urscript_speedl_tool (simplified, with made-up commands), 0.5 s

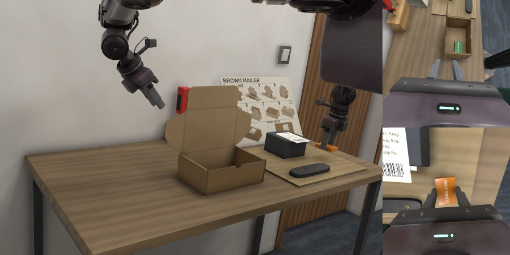R 569 418 1402, -6 99 14, 75 -5 66, 46. L -75 239 1065, 54 76 36, 56 -1 -83, 30. Base. Camera 487, 3 27 96, 100 -10 0

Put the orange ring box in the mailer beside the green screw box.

right: speedl(in_tool([0.035, -0.169, -0.105, 0.08, 0.04, -0.60]), a=5)
right: rq_move(171)
left: speedl(in_tool([0.000, 0.001, 0.000, 0.00, 0.00, 0.00]), a=5)
left: rq_move(186)
set_base([0.000, 0.000, 0.000])
